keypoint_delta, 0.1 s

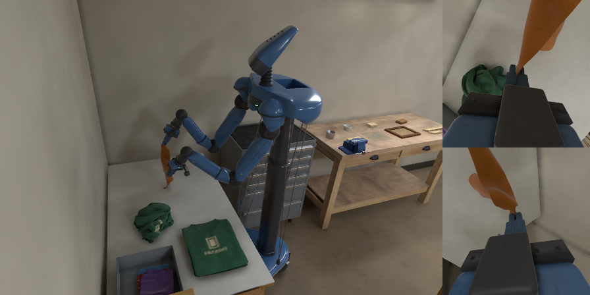R -345 873 1655, -51 85 -13, -82 -53 -21, 2. L -289 991 1466, -52 83 22, 72 29 63, 6. Base. Camera 1206, 1 48 88, 100 -3 0

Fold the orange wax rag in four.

R496508513505502503497498501 L493476503512510484516512493 B500500500
